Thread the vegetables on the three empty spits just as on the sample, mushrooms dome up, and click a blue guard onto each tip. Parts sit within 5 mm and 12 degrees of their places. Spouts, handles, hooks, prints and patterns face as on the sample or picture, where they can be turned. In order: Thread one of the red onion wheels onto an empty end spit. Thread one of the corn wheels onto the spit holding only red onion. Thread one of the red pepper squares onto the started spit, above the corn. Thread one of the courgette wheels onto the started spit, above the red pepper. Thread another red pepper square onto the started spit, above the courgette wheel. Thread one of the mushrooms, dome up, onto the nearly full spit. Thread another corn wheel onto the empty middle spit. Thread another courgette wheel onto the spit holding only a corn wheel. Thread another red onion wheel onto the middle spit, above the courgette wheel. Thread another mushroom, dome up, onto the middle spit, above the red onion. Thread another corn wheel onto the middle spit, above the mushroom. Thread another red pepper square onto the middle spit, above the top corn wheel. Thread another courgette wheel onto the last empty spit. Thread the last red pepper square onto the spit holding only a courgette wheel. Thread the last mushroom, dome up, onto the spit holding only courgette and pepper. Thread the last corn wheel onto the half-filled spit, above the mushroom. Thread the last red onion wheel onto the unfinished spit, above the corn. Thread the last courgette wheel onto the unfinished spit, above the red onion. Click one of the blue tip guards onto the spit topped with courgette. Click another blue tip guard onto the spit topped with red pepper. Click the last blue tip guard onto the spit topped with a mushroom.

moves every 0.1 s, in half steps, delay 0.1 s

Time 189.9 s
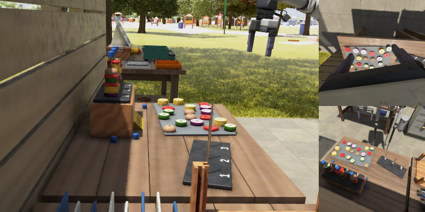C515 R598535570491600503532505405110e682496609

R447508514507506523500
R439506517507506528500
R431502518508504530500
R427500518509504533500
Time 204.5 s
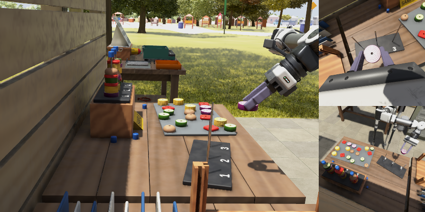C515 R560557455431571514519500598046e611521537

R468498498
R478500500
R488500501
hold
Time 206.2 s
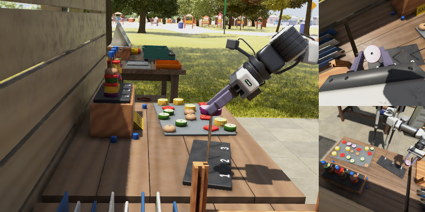C515 R535558443431571513518499598046e610524519

R500508500
hold
hold
hold
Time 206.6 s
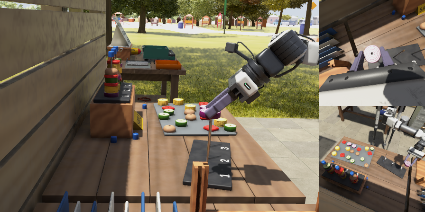C515 R535559443430571513518499598046e610525519

R502502501
R504506502
R504512502
R502516501
R500522500
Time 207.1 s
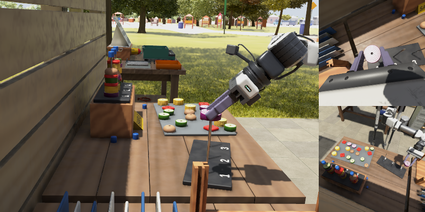C515 R536561443430571513518499598046e610526520

R500528500
R500548500
R500572500
R500588500
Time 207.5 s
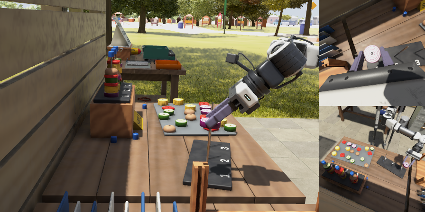C515 R536569443430570513518500598046e609530521

R500590500
R500592500
R500592500
R500592500
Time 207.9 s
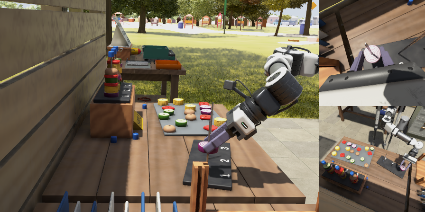C515 R536586443430570513518500598046e609538521

R500586500
R500570500
R500548500
R500528500
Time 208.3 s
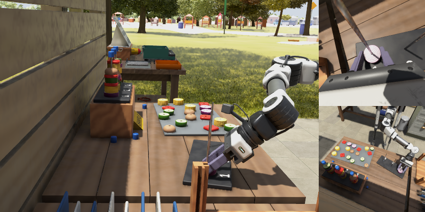C515 R536598443430570513518500598046e609544520

hold
hold
R500508500499500497515
R500502500
hold
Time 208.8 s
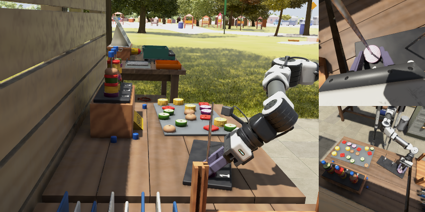C515 R536598443430570513518500598046e609544520

R500500500
hold
hold
hold
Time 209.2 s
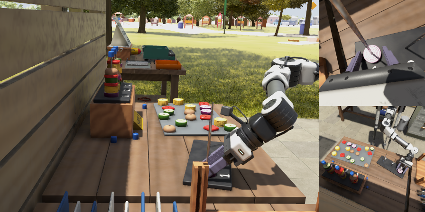C515 R536598443430571513518500598061e609544520

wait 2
R511498496
R524494496
R535488497
R542486500500500500495
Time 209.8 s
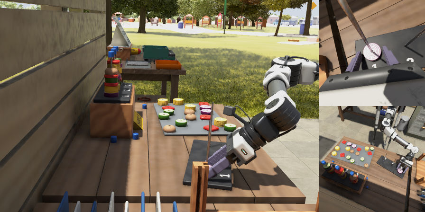C515 R539597443430571513518500598061e608543521

R542486509
R539488525
R535488543501502498500
R531488557501504498500
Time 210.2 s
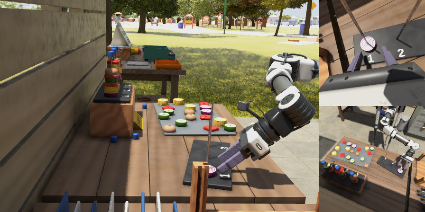C515 R548594446430571513518500598056e608541528

R527488573500504500500
R524490589500506500500
R520490607500506500500
R519490618500508500500
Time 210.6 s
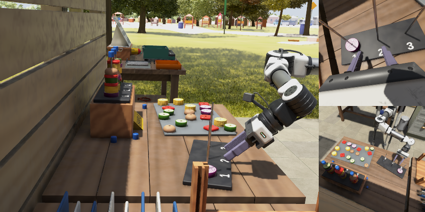C515 R553592463431571515521500598056e611539546

R517490626501508498500
R514490629501510498500
R513492630500510500500e550484604
R514492629500510500500e558478601
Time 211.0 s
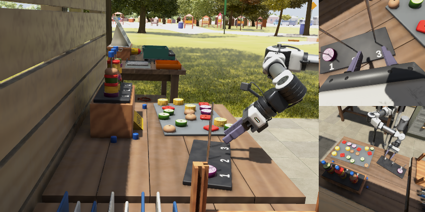C515 R557590490432571519527500596056e620537569

R513492630501510498500e566482598
R513492630501510498500
R514492629500508500500
R515494627500508500500
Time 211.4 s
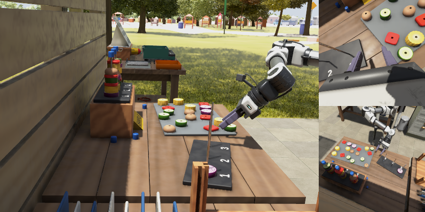C515 R560588518434571524534500594056e635534590

R513500617
R511506603502504501500
R509512579502504501500
R506516558
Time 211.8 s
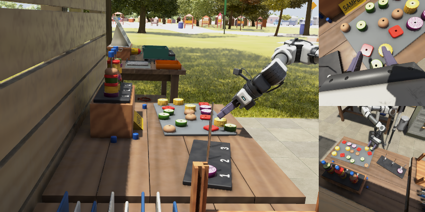C515 R562588542434570527537500593056e651534602

R503516530e519502511
R503514512e505500503
R501508503
hold
